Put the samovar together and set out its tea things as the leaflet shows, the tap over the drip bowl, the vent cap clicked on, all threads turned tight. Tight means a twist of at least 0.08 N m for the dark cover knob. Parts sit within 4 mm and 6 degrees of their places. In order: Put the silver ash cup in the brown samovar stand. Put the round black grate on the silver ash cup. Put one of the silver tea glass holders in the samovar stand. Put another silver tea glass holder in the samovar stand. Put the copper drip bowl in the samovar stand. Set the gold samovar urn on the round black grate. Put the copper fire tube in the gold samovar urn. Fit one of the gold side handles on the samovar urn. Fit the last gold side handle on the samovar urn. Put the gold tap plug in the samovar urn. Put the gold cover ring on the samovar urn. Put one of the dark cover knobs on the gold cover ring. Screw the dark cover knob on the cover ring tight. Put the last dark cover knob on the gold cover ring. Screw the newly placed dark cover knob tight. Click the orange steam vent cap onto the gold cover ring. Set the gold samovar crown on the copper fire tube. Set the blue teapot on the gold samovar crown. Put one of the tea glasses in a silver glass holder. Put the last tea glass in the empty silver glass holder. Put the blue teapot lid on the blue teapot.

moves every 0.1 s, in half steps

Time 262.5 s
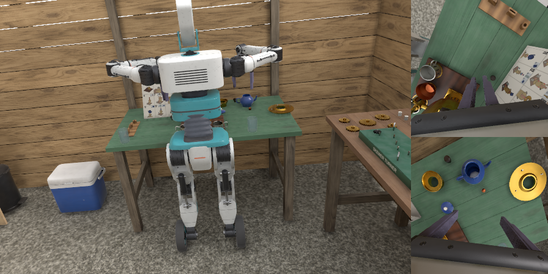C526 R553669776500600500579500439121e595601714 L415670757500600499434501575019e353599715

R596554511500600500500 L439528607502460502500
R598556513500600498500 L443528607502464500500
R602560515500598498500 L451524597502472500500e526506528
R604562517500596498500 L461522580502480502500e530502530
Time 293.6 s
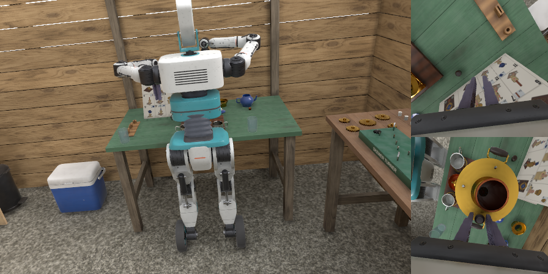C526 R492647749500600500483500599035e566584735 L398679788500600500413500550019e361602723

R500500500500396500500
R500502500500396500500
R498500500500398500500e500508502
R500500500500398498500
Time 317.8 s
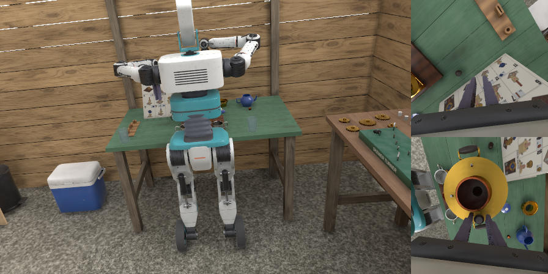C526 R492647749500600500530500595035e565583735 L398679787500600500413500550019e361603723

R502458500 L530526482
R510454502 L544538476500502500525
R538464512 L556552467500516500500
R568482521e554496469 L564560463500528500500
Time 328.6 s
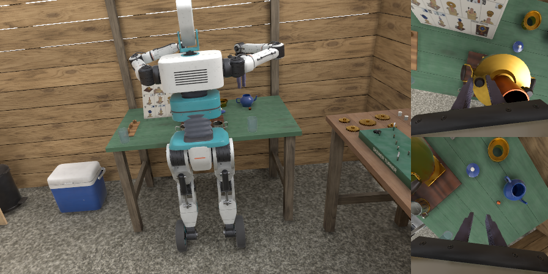C526 R548664769500600500573500568035e596595712 L457648749500600500594500535037e385596737

L500500500500490500500
L500498500500476500500
L500498500500452500500e496488498
L500500500498424500500
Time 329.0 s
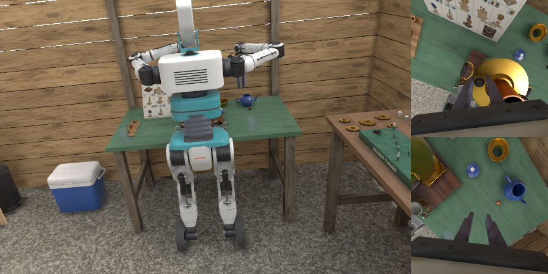C526 R548663769500600500573500568035e596595712 L457647749500600500581500559035e384595737

L500500500498406500500
L500500500500400500500
L500500500500398500500
L500500500500398500500e498488498
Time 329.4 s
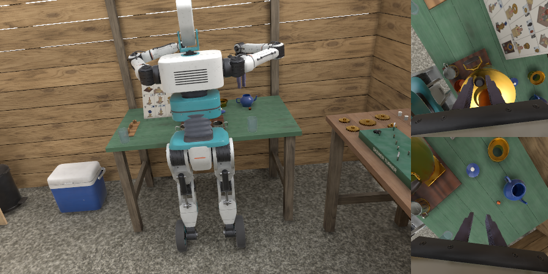C526 R548664769500600500573500568035e596595712 L457648749501600500519500598035e384594737

L500500500498400500500
L500500500498400500500
L500500500500400500500
L500500500500400500500e500486498
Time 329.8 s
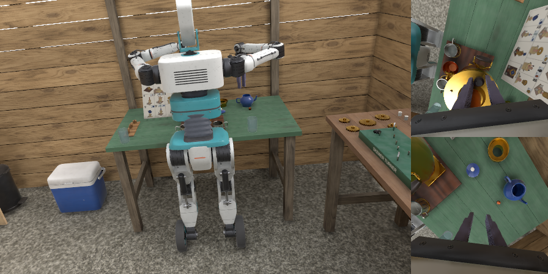C526 R548664769500600500573500568035e596595712 L457647749501600500446500584035e384592737

L500500500498398500500
L500500500498398500500
L500500500500400500500e496484496
L500500500500400500500
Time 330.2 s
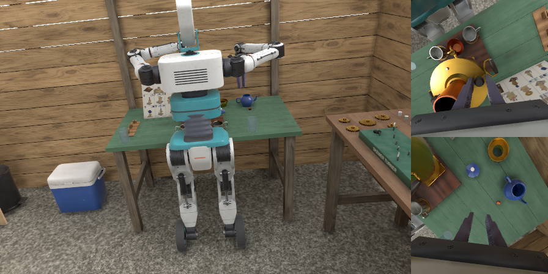C526 R548664769500600500573500568035e596595712 L457647749501600500403500524035e383589736

L500500500498398500500
L500500500498398500500
L500500500500422500500
L500500500500464500500
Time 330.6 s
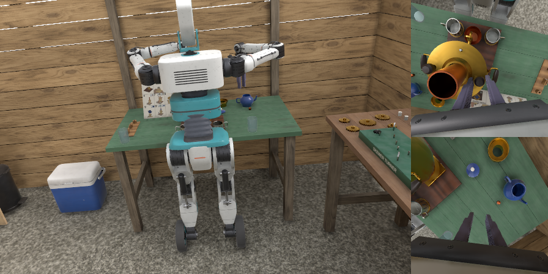C526 R548664769500600500573500568035e596595712 L457648749500600500408500462035e383587736

L500500500
hold
L500500500500500500488
hold
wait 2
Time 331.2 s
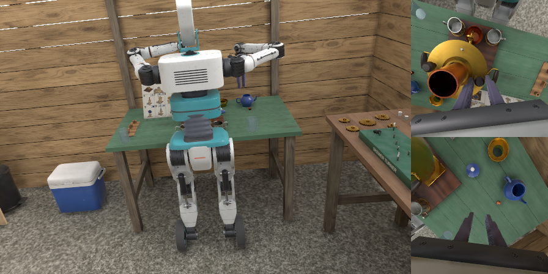C526 R548663769500600500573500568035e596595712 L457648749501600500408500461033e383587736

hold
hold
L500500500500508500500
L500500500500524500494
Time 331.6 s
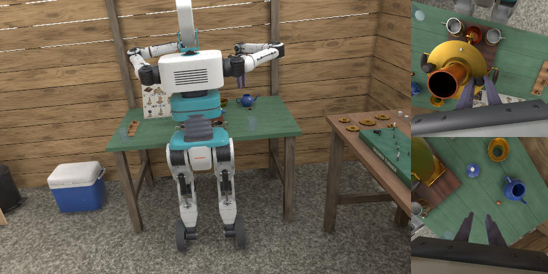C526 R548664769500600500573500568035e596595712 L457648749501600500406500465027e383587736

L500502500500550500500
L500502500500578500500e498504500
L500502500502598500500
L500502500502604500500
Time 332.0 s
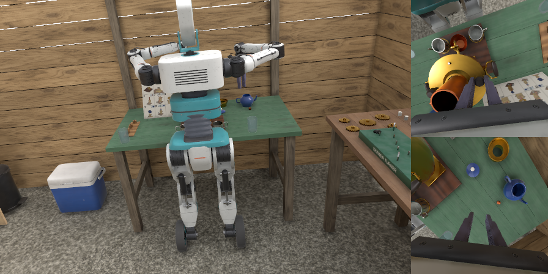C526 R548664769500600500573500568035e596595712 L457648749500600500401500516027e383588736

L500500500500604500500
L498500500500606500500
L500500500500606500500e496506500
L500500500500604500500
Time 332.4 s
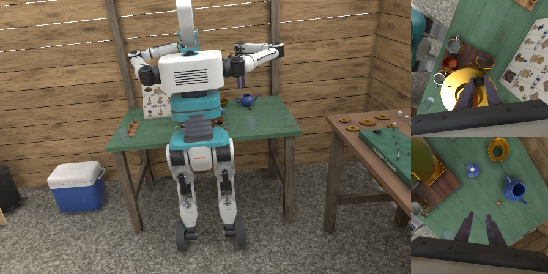C526 R548664769500600500573500568035e596595712 L457648749500600500450501587027e384591737

L500500500502604500500
L500500500502606498500
L500500500500606498500
L500500500502606500500e502508502
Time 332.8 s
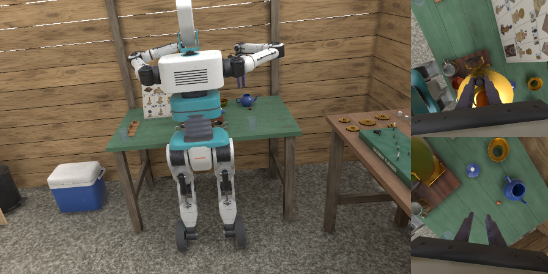C526 R548663769500600500573500568035e596595712 L457648749501600499517501599027e384594737

L500500500502606500500
L500500500502604500500
L500500500502604500500
L500500500502606498500e500506500
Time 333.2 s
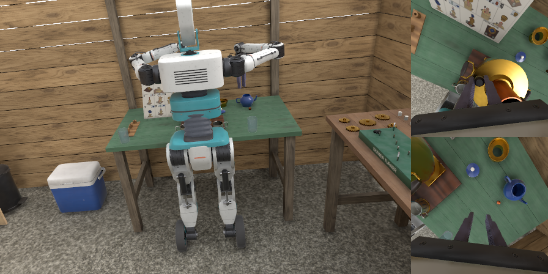C526 R548664769500600500573500568035e596595712 L457648749500600500587500549027e385596737

L500500500500606498500e498492498
L500500500500604498500e496480496
L502500500502604498500
L502500500502606498500
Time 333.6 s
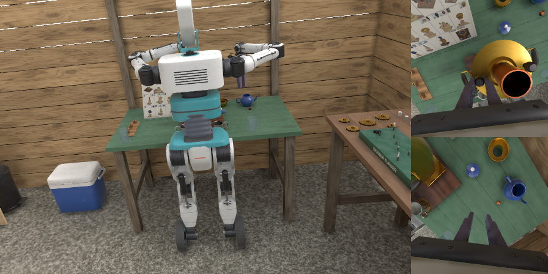C526 R548664769500600500573500568035e596595712 L457648749500600500596500473027e384594737

L502500500500582498500e498506500
L500500500500540500500
hold
hold
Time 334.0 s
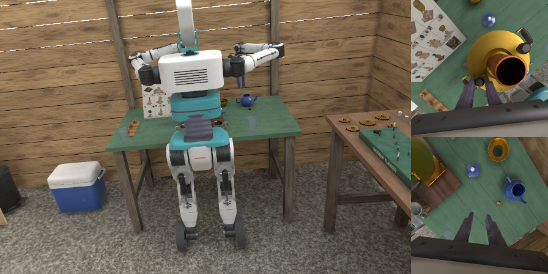C526 R548663769500600500573500568035e596595712 L457648749500600500585500447027e384595737

L500500500500500498510
L500500500500500500508
hold
hold
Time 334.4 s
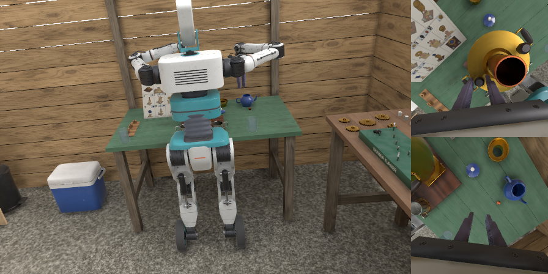C526 R548664769500600500573500568035e596595712 L457648749500600500585500447035e384595737

L500500500500496498500
L500500500500484498500
L500500500500466500500
L500500500498436502500
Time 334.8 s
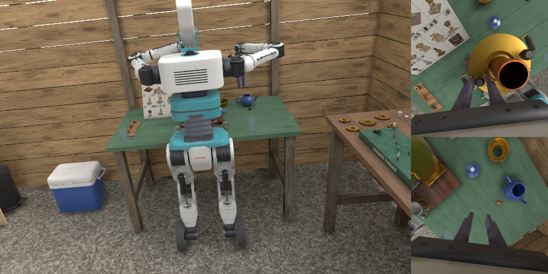C526 R548664769500600500573500568035e596595712 L457648749501600500593499464035e384595737

L500500500498410500500
L500500500500398500500e498488498
L500500500500394500500
L500500500500394500500
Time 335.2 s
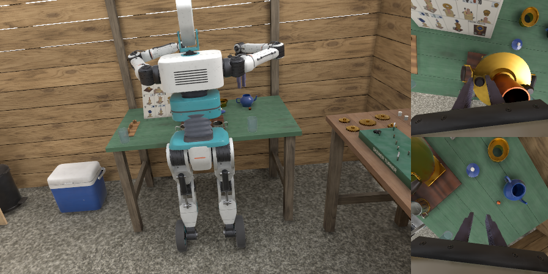C526 R548663769500600500573500568035e596595712 L457648749501600500592499539035e384593737

L500500500498396500500e500486498
L500500500498396500500
L500500500500394500500
L500500500500394500500
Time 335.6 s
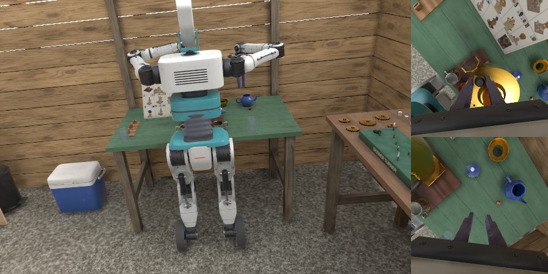C526 R548664769500600500573500568035e596595712 L457648749501600500537499593035e383591736

L500500502498394500500e502486498
L500500500498394500500
L500498500498396500500
L500500500498396500500e498482496
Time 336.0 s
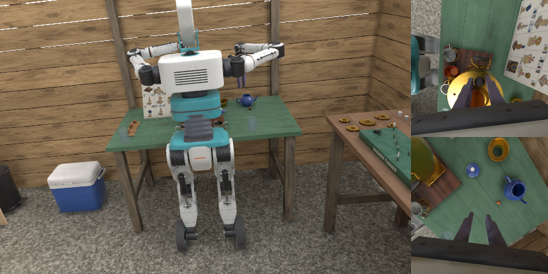C526 R548664769500600500573500568035e596595712 L457648749501600500460501592035e383588736

L500500500500394500500
L500500500500394500500
L500500500498396500500
L500500500498396500500
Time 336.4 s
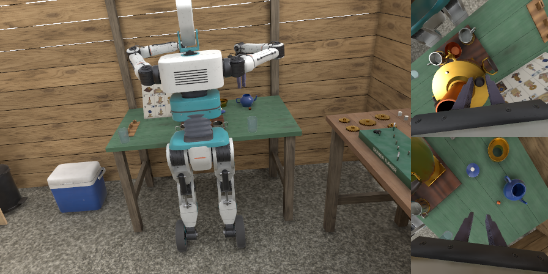C526 R548663769500600500573500568035e596595712 L457648749501600500407501536035e383585735

L500500500498394500500e500482496
L500500500498394500500
L500500500500402500500
L500500500500440500500
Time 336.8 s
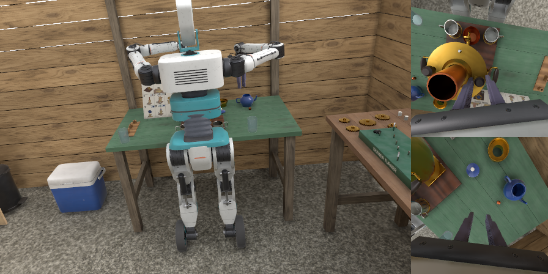C526 R548664769500600500573500568035e596595712 L457648749501600500407501464035e383582734

L500500500500478500500
hold
L500500500500500500488
hold
hold
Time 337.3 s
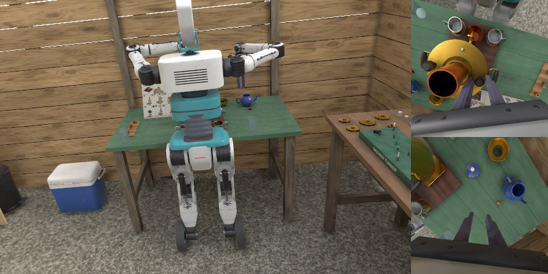C526 R548664769500600500573500568035e596595712 L457648749501600500408501460035e383581734

hold
hold
hold
L500500500500504500500
L500500500500516500494
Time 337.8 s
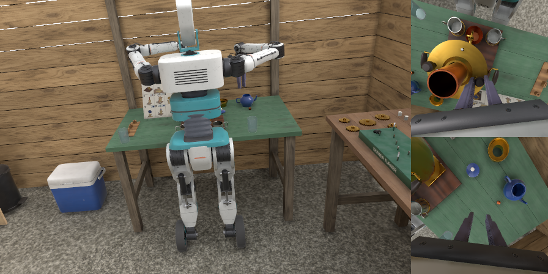C526 R548664769500600500573500568035e596595712 L457648749501600500408501461027e383581734

L500502500500534500500
L500502500500564500500e502506502
L500502500500592500500
L500502500500604500500
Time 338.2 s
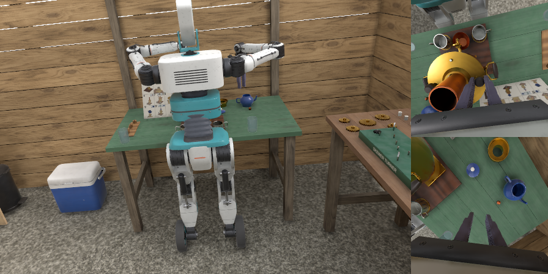C526 R548664769500600500573500568035e596595712 L457648749501600499401501516027e383583735

L500502500502604500500
L500500500502604500500e498510502
L500500500500606500500
L500500500500606500500
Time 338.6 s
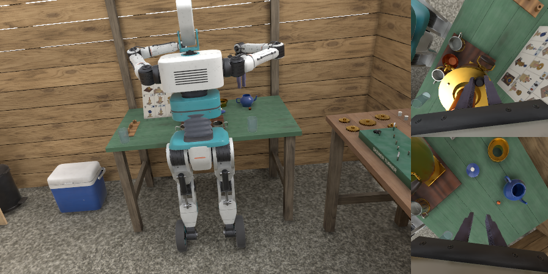C526 R548663769500600500573500568035e596595712 L457648749500600500434501575027e383586736

L500500500502604500500
L500500500502604500500e498506500
L500500500500606498500
L500500500500606500500
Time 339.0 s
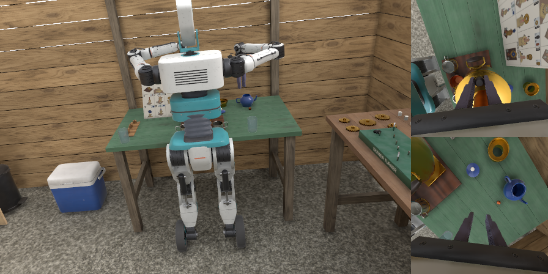C526 R548664769500600500573500568035e596595712 L457648749501600499517501599027e383589736

L500500500502606500500
L500500500502604498500
L500500500502604498500e498506500
L500500500502606500500
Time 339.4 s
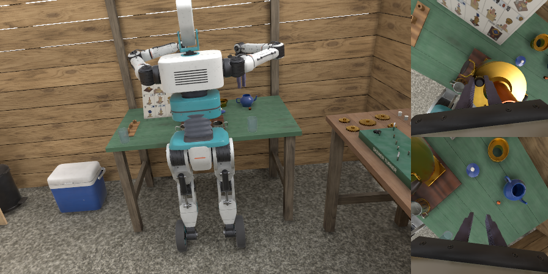C526 R548663769500600500573500568035e596595712 L457648749501600499575500566027e384592737

L500500500502606500500
L500500500502606498500
L500500500500604498500e498508500
L502500500500604498500
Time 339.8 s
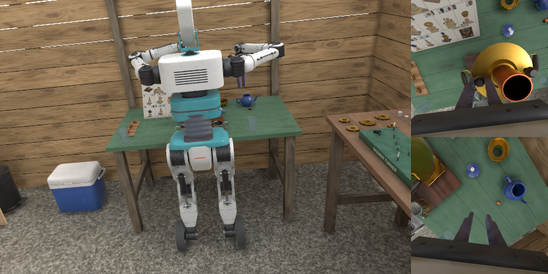C526 R548664769500600500573500568035e596595712 L457648749500600499600500492027e384594737

L502500500502598498500
L500500500502562498500
L500500500500522498500
hold
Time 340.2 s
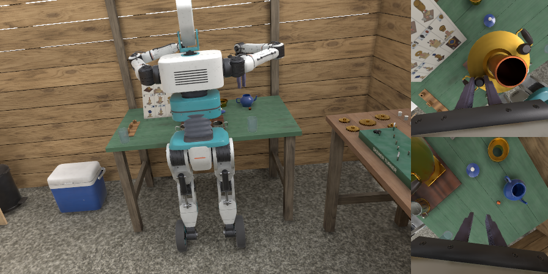C526 R548664769500600500573500568035e596595712 L457648749501600500585500448027e384595737

hold
L500500500500500500510
L500500500500500500508
hold
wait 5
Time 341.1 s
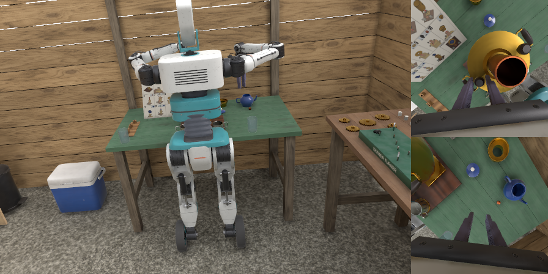C526 R548664769500600500573500568035e596595712 L457648749500600500585500448035e384595737

L500500500500498500500
L500500500500484500500
L500500500500466500500
L500500500498436500500e496490498
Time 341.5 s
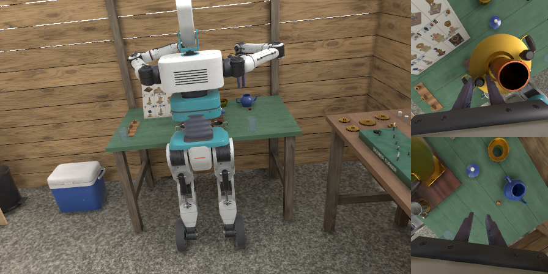C526 R548664769500600500573500568035e596595712 L457648749500600500591500459035e384595737

L500500498498410500500
L500500500500398500500
L500500500500394500500
L500500500500394500500e500486498
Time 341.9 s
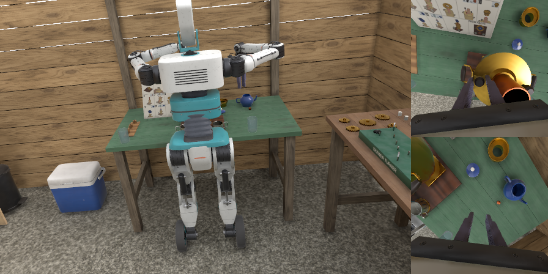C526 R548664769500600500573500568035e596595712 L457648749501600500592499539035e384593737

L500500500498394500500
L500500500498396500500
L500500500500396500500
L500500500500394500500e502484498
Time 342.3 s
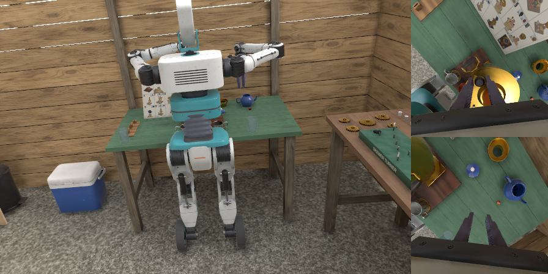C526 R548664769500600500573500568035e596595712 L457648749501600500537499593035e383591736

L500500500498394500500
L500500500498396500500
L500500500498396500500e502488498
L500500500498394500500
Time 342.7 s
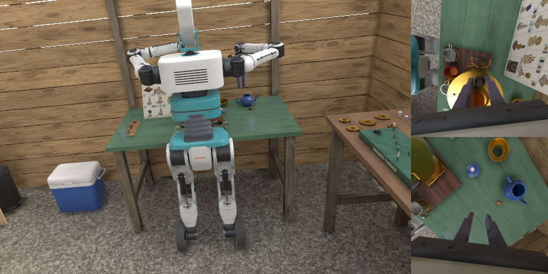C526 R548664769500600500573500568035e596595712 L457648749501600500460501592035e383588736

L500498500500394500500
L500500500500396500500e500482496
L500500500498396500500
L500500500498394500500
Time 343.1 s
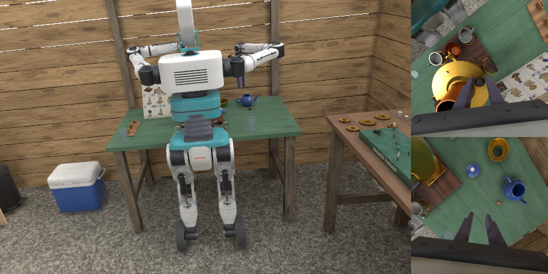C526 R548664769500600500573500568035e596595712 L457648749501600500407501536035e383585735

L500500500498394500500
L500500500500396500500e500482496
L500500500500402500500
L500500500500438500500
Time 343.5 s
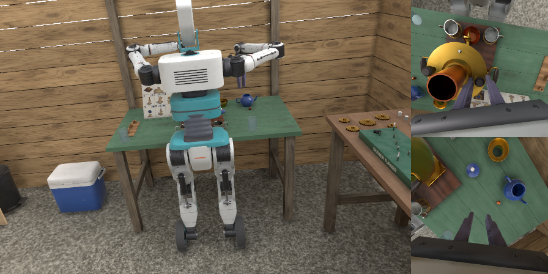C526 R548663769500600500573500568035e596595712 L457648749501600500405501470035e383582734

hold
hold
L500500500500500500488
hold
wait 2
